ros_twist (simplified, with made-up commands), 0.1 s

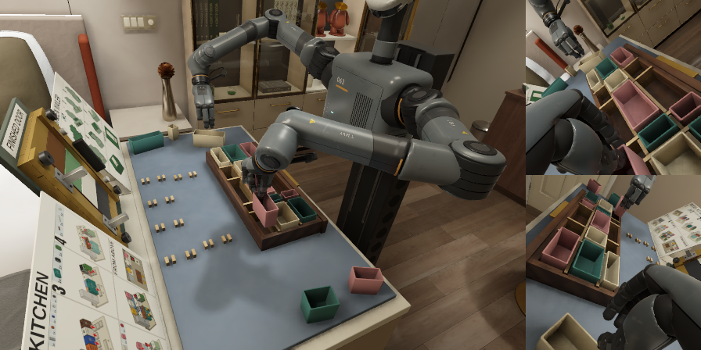R 485 -328 120, -5 3 -100, 28 96 2, 15, tips 17 31 124, 25 63 125, 6 63 125, -13 41 67. L 504 129 131, -2 -1 -100, 6 100 -2, 0, tips 17 -40 123, 24 -54 125, 6 -54 124, -14 -43 56. Base. Camera 826 705 632, -41 -72 -56, -89 45 7

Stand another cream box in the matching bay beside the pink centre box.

right_twist: {linear: {x: 0.023, y: 0.001, z: -0.062}, angular: {x: -0.06, y: -0.14, z: -0.54}}
right_gripper: {position: 0.015}
right_thumb: {thumb_x: 0.000, thumb_y: 0.000, thumb_z: 0.000}
right_index: {index_x: 0.000, index_y: 0.000, index_z: 0.000}
right_middle: {middle_x: 0.000, middle_y: 0.000, middle_z: 0.000}
right_ring: {ring_x: 0.000, ring_y: 0.000, ring_z: 0.000}
left_twist: {linear: {x: 0.000, y: 0.000, z: 0.000}, angular: {x: 0.00, y: 0.00, z: 0.00}}
left_gripper: {position: 0.000}
left_thumb: {thumb_x: 0.000, thumb_y: 0.000, thumb_z: 0.000}
left_index: {index_x: 0.000, index_y: 0.000, index_z: 0.000}
left_middle: {middle_x: 0.000, middle_y: 0.000, middle_z: 0.000}
left_ring: {ring_x: 0.000, ring_y: 0.000, ring_z: 0.000}
cmd_vel: {linear: {x: 0.000, y: 0.000}, angular: {z: 0.00}}
